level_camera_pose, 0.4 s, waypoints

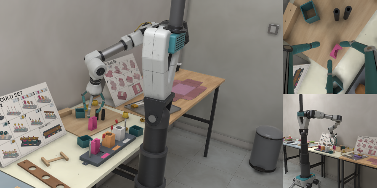R -213 798 1773, -12 96 25, 81 24 -54, 64, tips 0 -39 199, 33 19 200, -33 19 200. Base. Camera 1705, 3 35 94, 100 -9 0
R447699693488596525581524446064t500500500i500500500m500500500 B500500500

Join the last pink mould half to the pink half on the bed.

R447709694487596525582524449064
